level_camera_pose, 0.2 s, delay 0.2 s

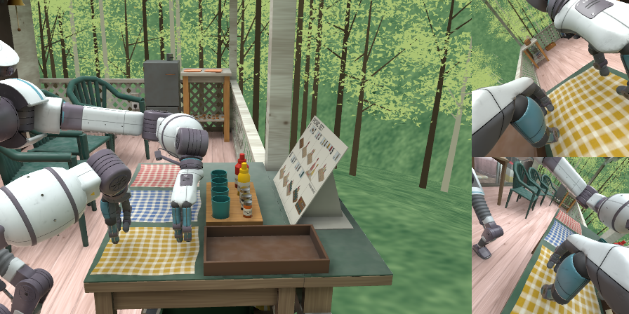R -319 575 1090, 0 100 3, -2 -3 100, 40, tips 22 27 153, 30 88 155, 6 88 154. L -139 576 1099, 1 100 -1, -3 2 100, 40, tips 21 -28 153, 30 -88 155, 6 -88 154. Base. Camera 633, 0 31 95, 100 -1 0
R420644523500600503498497600040t500500500i500500500m500500500 L465644525501600499497502600040t500500500i500500500m500500500 B500500500

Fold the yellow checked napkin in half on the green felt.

R420644523500600502498498600040 L465645525501600499497501600040m500501500
